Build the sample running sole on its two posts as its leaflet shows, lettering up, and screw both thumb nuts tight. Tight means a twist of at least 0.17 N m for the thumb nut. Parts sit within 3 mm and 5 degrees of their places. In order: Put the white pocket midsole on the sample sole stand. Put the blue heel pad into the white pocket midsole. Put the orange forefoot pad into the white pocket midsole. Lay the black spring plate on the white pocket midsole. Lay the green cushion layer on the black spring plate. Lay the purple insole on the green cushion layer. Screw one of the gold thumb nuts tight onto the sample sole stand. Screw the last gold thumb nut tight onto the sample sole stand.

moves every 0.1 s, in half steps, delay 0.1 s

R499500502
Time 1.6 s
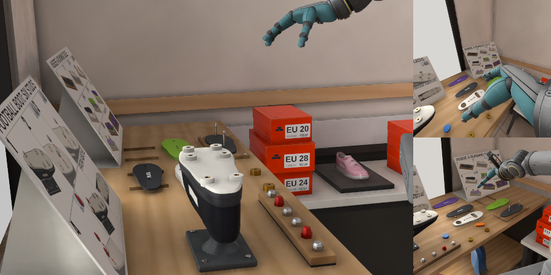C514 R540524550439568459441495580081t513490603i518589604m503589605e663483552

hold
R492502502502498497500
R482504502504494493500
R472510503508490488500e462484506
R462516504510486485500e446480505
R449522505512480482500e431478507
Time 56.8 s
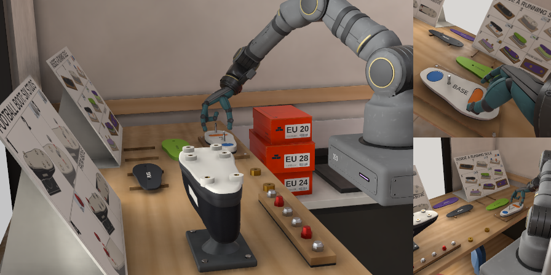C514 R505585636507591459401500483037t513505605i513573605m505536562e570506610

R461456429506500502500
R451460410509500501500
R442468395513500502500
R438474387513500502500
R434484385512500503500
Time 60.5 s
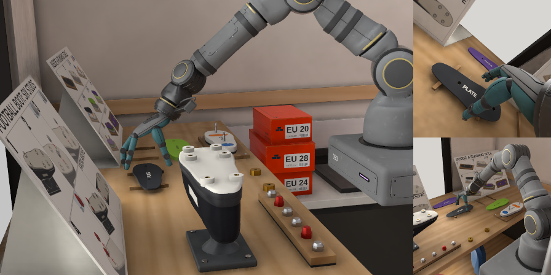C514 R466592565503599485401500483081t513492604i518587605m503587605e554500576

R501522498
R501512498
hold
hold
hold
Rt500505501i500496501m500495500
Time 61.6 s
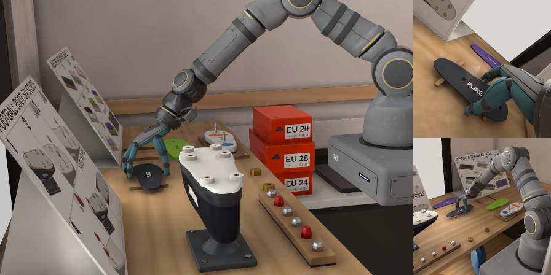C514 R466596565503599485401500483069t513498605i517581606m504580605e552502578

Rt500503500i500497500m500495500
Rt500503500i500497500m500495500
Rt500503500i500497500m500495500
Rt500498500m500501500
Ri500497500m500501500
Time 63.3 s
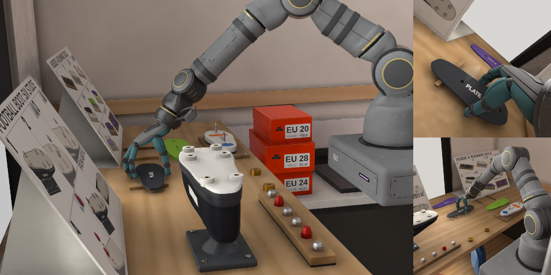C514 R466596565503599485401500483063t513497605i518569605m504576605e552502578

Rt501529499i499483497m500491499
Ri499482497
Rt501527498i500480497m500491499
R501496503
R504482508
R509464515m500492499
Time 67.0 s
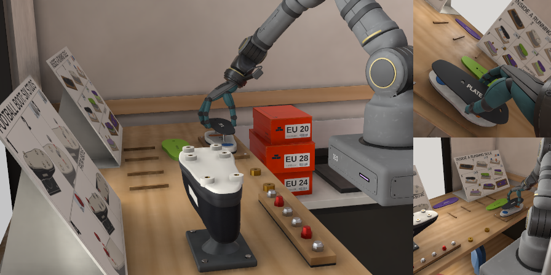C514 R507583629503599484402500482056t513501605i518568605m503571605e575492599

R498506499
R500506500
R500508500
R500510500
R498512499
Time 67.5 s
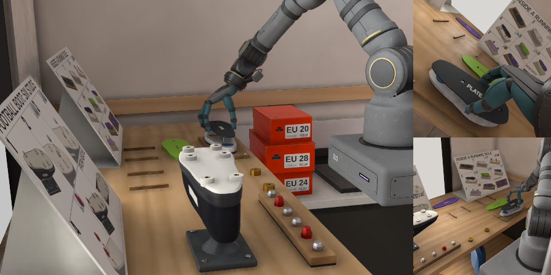C514 R507585629503599484402500482056t513501605i518568605m503571605e575493599

R498512499
R500512500
R500512500
R500512500
R498514499
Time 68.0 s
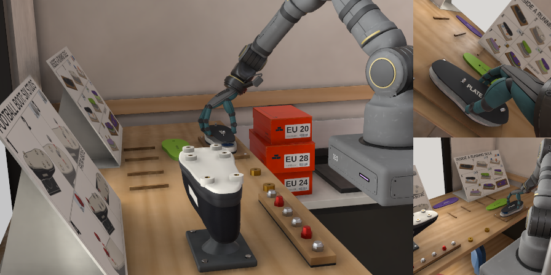C514 R507588629503599484402500482056t513501605i518568605m503571605e574494601

R500514500
R500512500
R500500500
hold
hold
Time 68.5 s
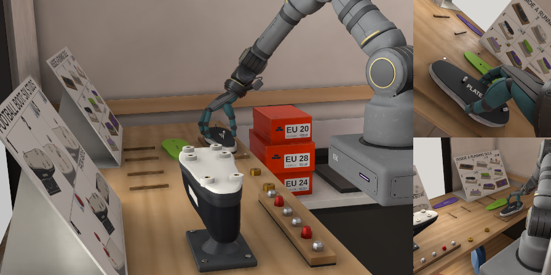C514 R507590629503599484402500482056t513501605i518568605m504571605e574495602

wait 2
Rt501527498i498480496m501492499
Rt501526498i498481496m501493499
Rt500512500i499491499m500496500
Rt501500500i501500500m499500500
Rt500499500i501501500m499501500
Rt500499500i501502500m500502500
Rt500499501i501502500m500503500
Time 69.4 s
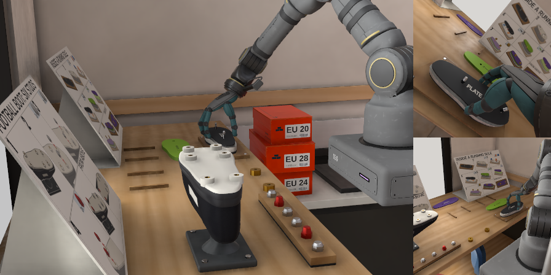C514 R507590629503599484402500482060t513499605i518570605m503572605e574495601

Rt500498501i500503500m500504500
Rt500493499i500513500m500512500
Ri500518499m500515500
Rt500495498
Rt500497499i499506499
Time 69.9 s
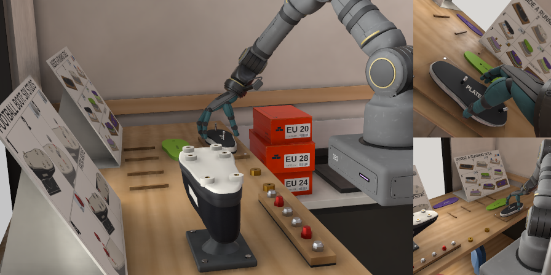C514 R507590629503599484402500482079t513493604i518583606m503584605e574495601

hold
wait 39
R500498500
hold
R496490499
R491476499
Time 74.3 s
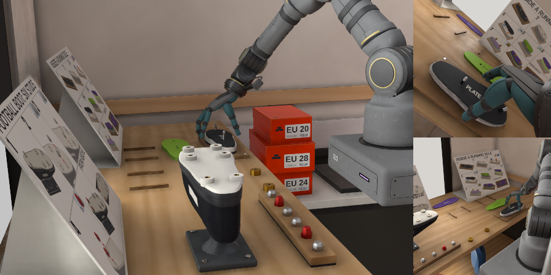C514 R507589629503599484402500482081t513490603i518589604m503590605e574495601

R478466497502500501500
R463466495506500502500
R441472492511502502500
R423478490513502502500
R411488490515502503500
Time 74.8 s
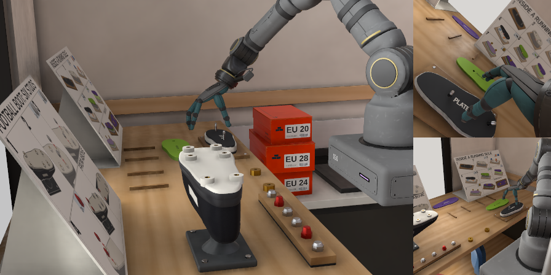C514 R499583628502599488402500483081t513490603i518589604m503590605e573494599

R407498489515502503500
R416504490514502504500
R429506492512500503500
R451504494508500503500
hold
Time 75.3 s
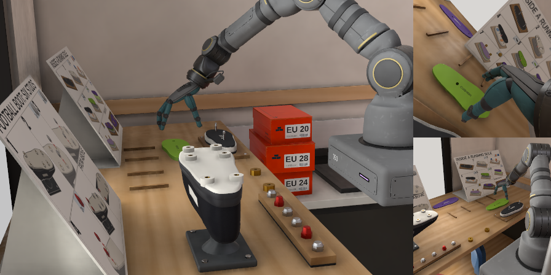C514 R480583627501600498401501483081t513490603i518589604m503590605e563499596

hold
R500500500502500501500
hold
hold
hold
hold
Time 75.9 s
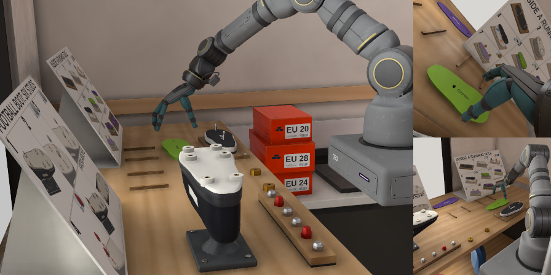C514 R478583626500600500401500483081t513490603i518589604m503590605e562500596

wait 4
R500514500
R498528499
R498542499
R498546499
R500546500
R500540500
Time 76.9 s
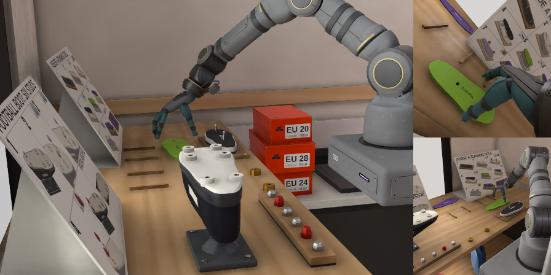C514 R478590626500600500401500483081t513490603i518589604m503590605e560503597

R500532500
R501522498
R500512500
hold
hold
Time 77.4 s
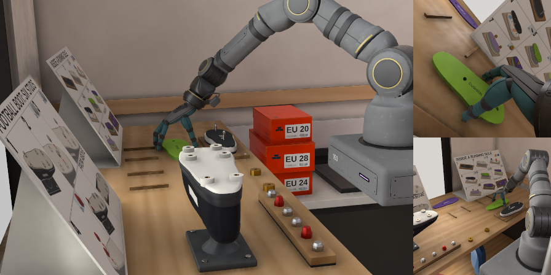C514 R478596626500600500401500483081t513490603i518589604m503590605e559506600

hold
Rt500504501i500496501m500498500
Rt500509501i500492501m500494500
hold
Rt500506500i500495500m500494500
Rt500505500i500495500m500494500
Rt500506500i500495500m500494500
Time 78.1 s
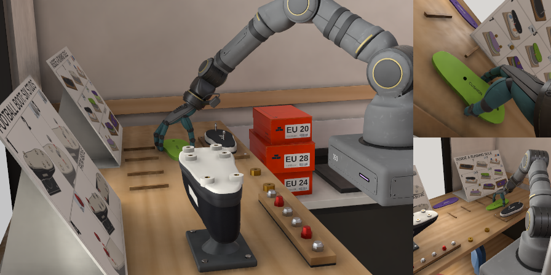C514 R478597626500600500401500483071t513498604i517581605m504583605e559506600

Rt500506500i500495500m500494500
Rt500506501i500497501m500498501
Rt500514501i500493501m500496501
Rt500521499i500488500m500494500
Rt500522499i500487500m500492500
hold
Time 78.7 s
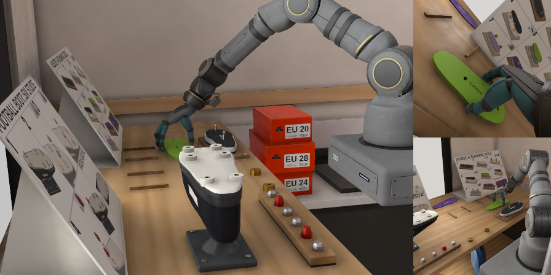C514 R478597626500600500401500483064t513502605i518577606m504580605e559506600

Rt501520499
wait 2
R506480499
R513456502
R527432503
R544420505
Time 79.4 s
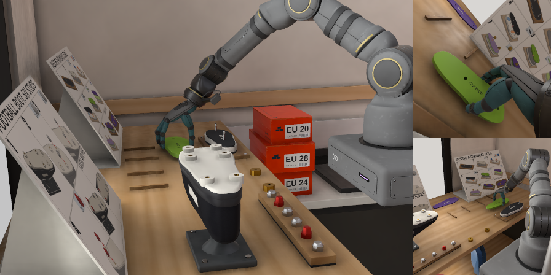C514 R479593626500600500401500483063t513502605i518577606m504580605e560504599

R566422505
R585432508
R594454509
R594474509
R584496507498498499500
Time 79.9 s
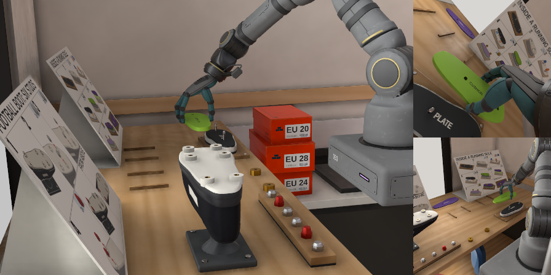C514 R494578628499600500401500483063t513502605i518577606m504580605e573491594

R568506506
R543508504
R518504502
hold
hold
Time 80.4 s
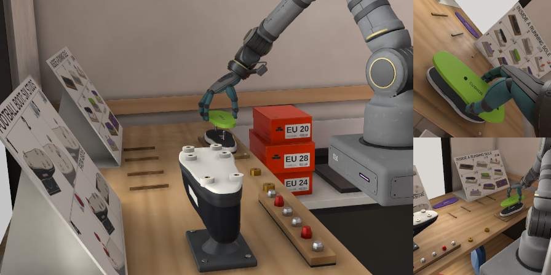C514 R508578629500600500402499483063t513502605i518577606m504580605e580487593

hold
R500502500
R500508500
R500512500503500499500
R498514499
R498512499
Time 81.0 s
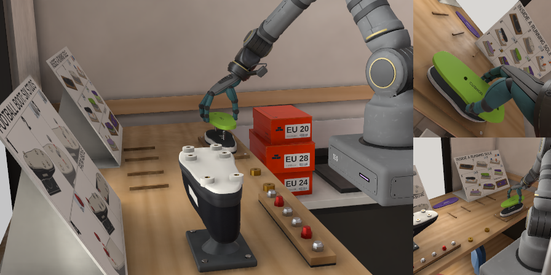C514 R508579629500600500402500483063t513502605i518577606m504580605e580487593

R498512499
R500512500
R500512500
R499512502
R499508502t502520499i499487500
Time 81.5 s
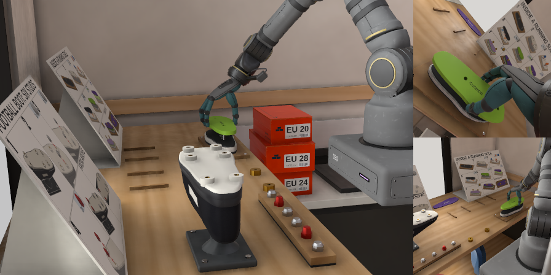C514 R508582629500600501402500483063t513502605i518577606m504580605e579488594

R499506502
R500504500
R500508500
R500510500
R498512499
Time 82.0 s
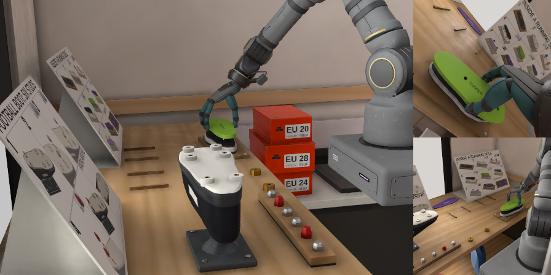C514 R508584630500600501402500483063t514502605i517577605m503580605e579489595

R498512499
R500514500
R500514500
R500514500
R500500500
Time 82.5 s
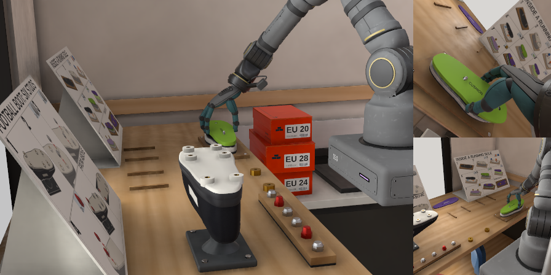C514 R508587630500600501402500482063t514502605i517577605m503580605e578490597

hold
hold
Rt500520499
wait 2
R497500501
R496502499503502499500
hold
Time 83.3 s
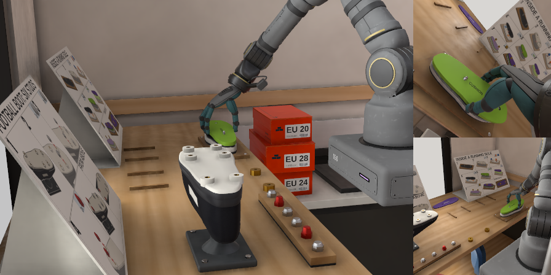C514 R508587629500600501402500483063t514502605i517577605m504580605e578490597

R498502496
hold
R502500497
R503500499
R503500502
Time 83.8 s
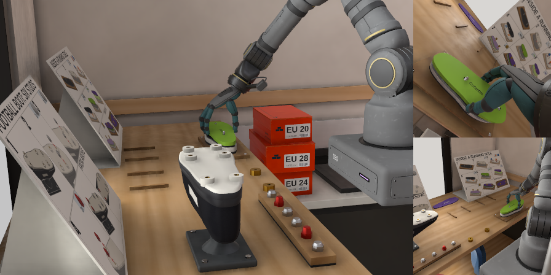C514 R508587629500600502401501483063t513503605i517577605m503580605e578489596

R501500503
R499500504
R498500503
R496502502
hold
